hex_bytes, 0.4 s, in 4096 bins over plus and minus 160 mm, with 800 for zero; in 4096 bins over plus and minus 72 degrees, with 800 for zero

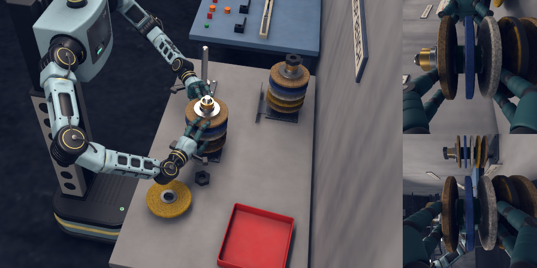R 28 1135 1080, 52 5 85, -3 100 -4, 71, tips 19 -44 131, 19 44 131, -19 44 131, -19 -44 131. L 38 1136 1212, 39 5 -92, -2 100 5, 70, tips 19 43 131, 19 -43 131, -19 -43 131, -19 43 131. Base. Camera 1291, 2 73 69, 100 -2 0

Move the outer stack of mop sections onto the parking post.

7FD6DD7F280080080084A8008D27AE8006E47678006DE7678009287678066E57FC8008008008448007817C88008AF7948008AF794800746795800800800
